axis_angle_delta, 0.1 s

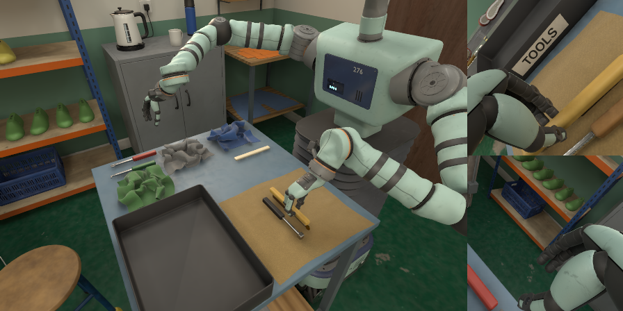R 652 -339 133, 23 6 -97, 26 -97 0, 38, tips 13 14 105, 18 64 105, 3 64 105. L 454 173 53, 0 -1 -100, -100 1 0, 11, tips 14 -27 105, 18 -49 106, 3 -50 105. Base. Camera 829 481 576, -42 -68 -60, -85 53 -1

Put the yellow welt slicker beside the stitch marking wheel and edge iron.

right position: 0.0 0.0 0.0; gripper: 3.8; thumb: 0.0 0.0 0.0; index: 0.0 0.0 0.0; middle: 0.0 0.0 0.0
left position: 0.0 0.1 -0.6; rotation: 0.67 -0.63 -0.38 0.8; gripper: 0.0; thumb: 0.3 -2.1 -0.7; index: -0.1 1.4 -0.6; middle: 0.1 0.6 -0.3
base: 0.0 0.0 0.0
